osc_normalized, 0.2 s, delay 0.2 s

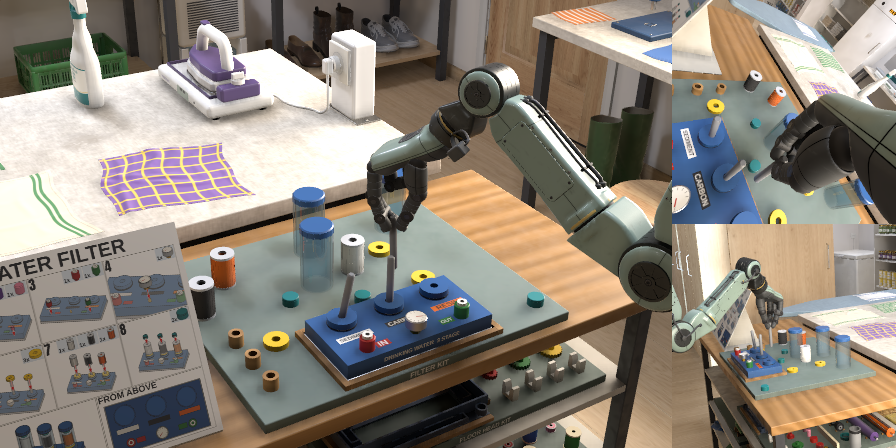R 529 216 190, 1 1 -100, 80 60 1, 0, tips 19 47 148, 31 67 150, 8 64 149, -13 52 68. Base. Camera -564 955 927, 75 -44 -49, -50 -87 0

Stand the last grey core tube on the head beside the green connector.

[-0.065, -0.111, -0.006, 0.000, 0.000, 0.000, 1.00, 0.000, 0.000, 0.000, 0.000, 0.000, 0.000, 0.000, 0.000, 0.000, 0.000, 0.000, 0.000, 0.000, 0.000, 0.000]
